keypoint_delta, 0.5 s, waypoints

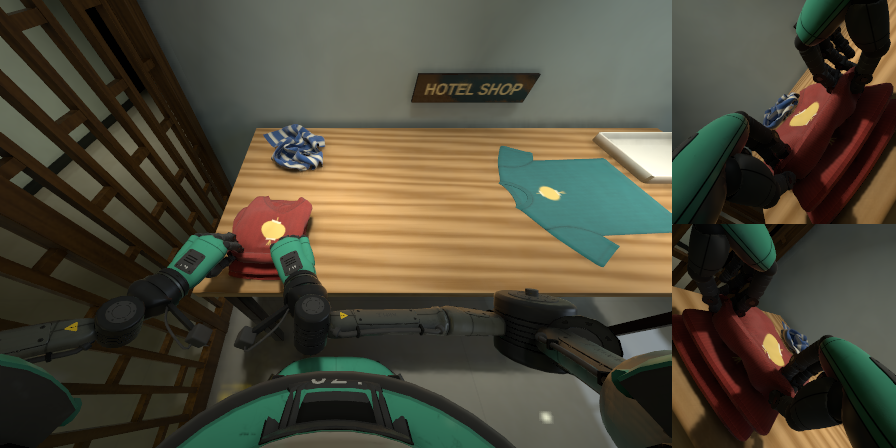R -103 457 246, -5 87 50, -44 -47 77, 0, tips 20 44 122, 22 62 127, 4 56 126, -13 50 122, -27 52 109. L -235 456 251, 5 86 51, -44 48 -76, 3, tips 14 -42 123, 23 -60 127, 3 -59 126, -13 -50 122, -27 -53 109. Base. Head 0 48. Camera 1323, 0 80 60, 100 0 0

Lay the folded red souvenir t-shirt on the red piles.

R502500497495498506499502498t498521490i498479492m501492496r500500500l500500500 L501502494500497505495501498t505476489i497520492m501510495r500500500l500500500 B500500500
